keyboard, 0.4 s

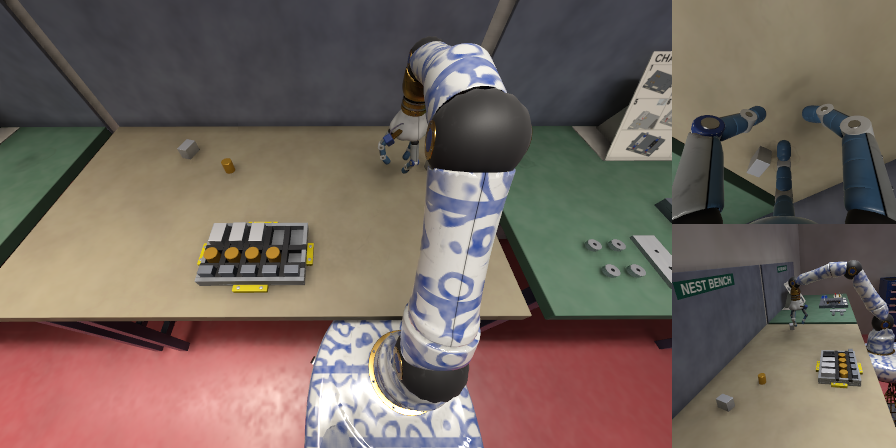R 177 464 536, -1 100 -2, -31 2 95, 48, tips 0 -32 146, 28 16 146, -28 16 146. Base. Head 0 55. Camera 1416, 0 82 57, 100 0 0

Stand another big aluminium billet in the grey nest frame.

> d86 f11 w44 q18
